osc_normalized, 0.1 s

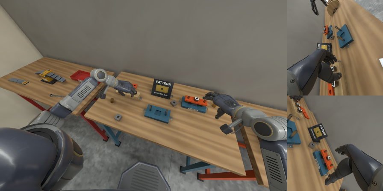R 477 -269 188, 42 -5 -91, 79 51 34, 96, tips 15 -12 123, 21 106 124, 4 106 125, -13 107 122, -28 104 102. L 518 227 115, 30 3 -95, -16 99 -2, 41, tips 15 -19 125, 21 -76 125, 4 -74 125, -13 -75 122, -28 -77 110. Base. Camera 109 17 619, 64 15 -75, 23 -97 0

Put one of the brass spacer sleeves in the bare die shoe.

[0.000, 0.000, 0.000, 0.000, 0.000, 0.000, -1.00, 0.000, 0.000, 0.000, 0.000, 0.000, 0.000, 0.000, 0.000, 0.000, 0.000, 0.000, 0.000, 0.000, 0.000, 0.000, -0.005, 0.157, -0.025, -0.001, 0.024, 0.024, 0.05, 0.000, 0.000, 0.000, 0.000, 0.000, 0.000, 0.000, 0.000, 0.000, 0.000, 0.000, 0.000, 0.000, 0.000, 0.000, 0.000, 0.000, 0.000]
